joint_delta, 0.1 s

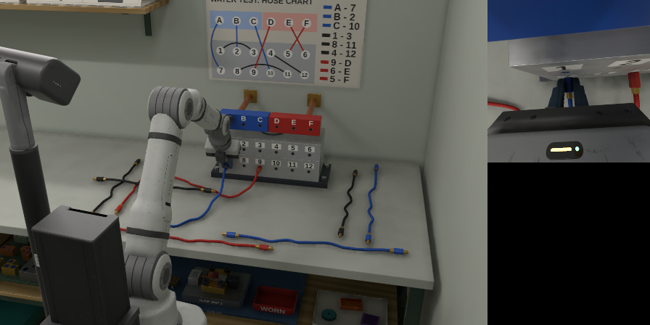R joints -3 29 95 4 26 -6, 725 42 915, 50 6 -86, 11 -99 0, 14. Torso joints 377. Base. Camera -847 -581 1739, 85 30 -44, 33 -94 -1

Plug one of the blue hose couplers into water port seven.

R502490519512478489497 B500500500
